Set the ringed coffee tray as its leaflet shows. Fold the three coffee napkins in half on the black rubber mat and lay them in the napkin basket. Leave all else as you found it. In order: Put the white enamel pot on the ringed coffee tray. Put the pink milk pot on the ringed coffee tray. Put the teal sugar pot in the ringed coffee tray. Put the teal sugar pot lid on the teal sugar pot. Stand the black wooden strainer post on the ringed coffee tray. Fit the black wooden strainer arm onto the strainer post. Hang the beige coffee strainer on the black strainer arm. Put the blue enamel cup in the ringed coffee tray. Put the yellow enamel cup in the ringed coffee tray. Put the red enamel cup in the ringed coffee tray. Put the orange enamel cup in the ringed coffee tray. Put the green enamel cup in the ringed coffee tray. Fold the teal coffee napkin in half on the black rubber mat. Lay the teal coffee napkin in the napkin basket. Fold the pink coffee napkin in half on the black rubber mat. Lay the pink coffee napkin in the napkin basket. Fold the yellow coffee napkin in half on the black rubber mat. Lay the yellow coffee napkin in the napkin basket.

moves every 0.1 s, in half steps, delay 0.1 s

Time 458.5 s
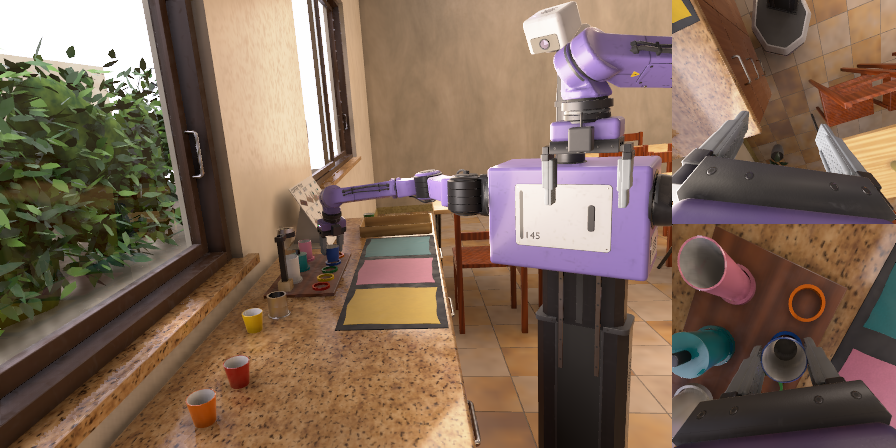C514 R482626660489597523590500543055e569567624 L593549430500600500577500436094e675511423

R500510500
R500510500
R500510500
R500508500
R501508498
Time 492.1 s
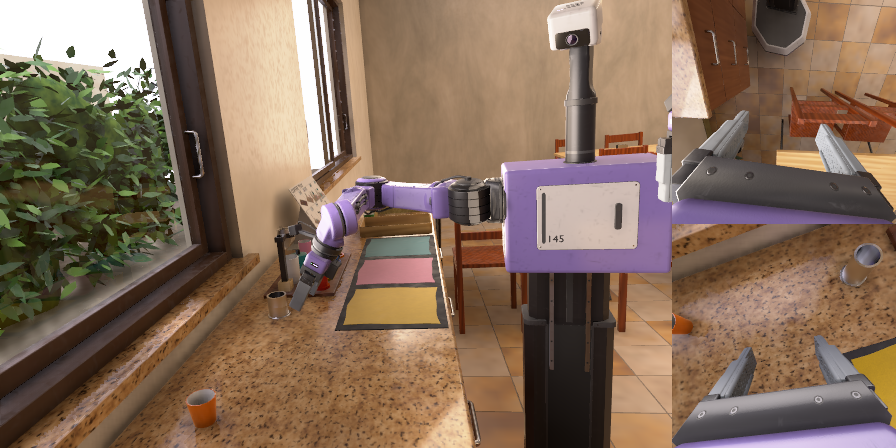C514 R468606495451586513526500597082e515560567 L638549420500600500597500474094e716511450

R497500503 B500500533
B500500519
R499500504 L497500500
R499500504
L497500500
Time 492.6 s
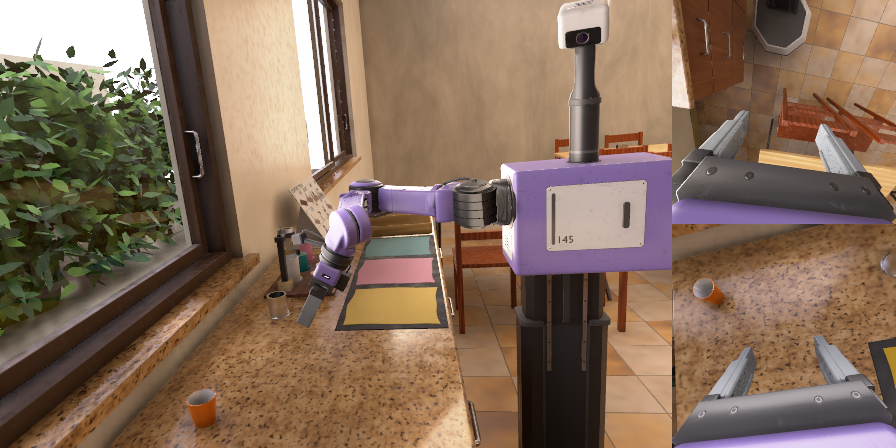C514 R472606481450586509517500598082e513560559 L647549420500600500599500483094e721511455

hold
hold
hold
R494500495500498500500
R482502487500494500500
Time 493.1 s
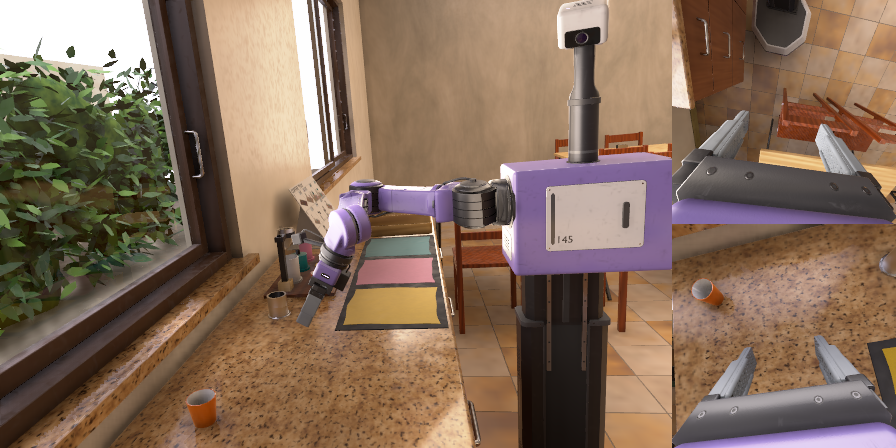C514 R471606481450586509517500598082e513560559 L646549420500600500599500483094e721511455

R463502476500488500500
R446504464500482500500
R428504452500478500500
R416504441500472500500
R410504436499470502500
